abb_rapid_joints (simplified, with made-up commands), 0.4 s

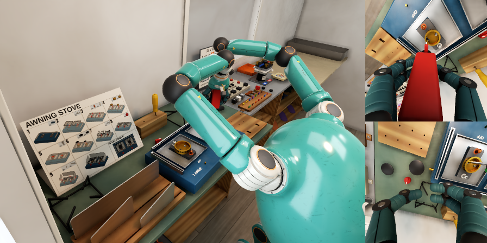R joints 145 55 -100 72 -61 91 105, 597 -146 213, 1 0 -100, -48 87 0, 13, tips 0 -16 130, 12 15 130, -12 14 131. L joints 145 48 -82 99 -74 80 139, 495 -35 231, 25 -18 -95, 56 83 -1, 35, tips 0 24 144, 12 -28 146, -12 -28 146. Torso joints 347. Base. Camera -137 725 752, 62 -56 -55, -64 -76 5
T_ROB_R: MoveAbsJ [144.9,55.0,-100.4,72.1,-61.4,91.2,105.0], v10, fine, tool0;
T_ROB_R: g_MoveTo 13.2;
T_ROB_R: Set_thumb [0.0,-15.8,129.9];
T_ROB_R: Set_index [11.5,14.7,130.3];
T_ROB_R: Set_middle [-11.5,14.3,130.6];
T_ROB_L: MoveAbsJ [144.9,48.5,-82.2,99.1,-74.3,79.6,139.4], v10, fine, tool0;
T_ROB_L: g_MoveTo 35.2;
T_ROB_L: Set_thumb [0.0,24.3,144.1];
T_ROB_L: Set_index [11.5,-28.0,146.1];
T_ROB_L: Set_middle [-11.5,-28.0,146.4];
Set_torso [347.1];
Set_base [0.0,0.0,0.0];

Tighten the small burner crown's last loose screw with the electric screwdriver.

T_ROB_R: MoveAbsJ [144.9,55.1,-100.4,72.1,-61.4,91.1,105.0], v10, fine, tool0;
T_ROB_R: Set_thumb [0.0,-14.9,129.9];
T_ROB_R: Set_index [11.5,14.8,130.3];
T_ROB_R: Set_middle [-11.5,14.5,130.8];
T_ROB_L: MoveAbsJ [145.0,48.8,-82.1,99.5,-74.1,79.7,139.5], v10, fine, tool0;
T_ROB_L: g_MoveTo 20.0;
T_ROB_L: Set_thumb [0.0,-10.2,127.8];
T_ROB_L: Set_index [11.5,2.6,134.8];
T_ROB_L: Set_middle [-11.5,2.0,135.2];
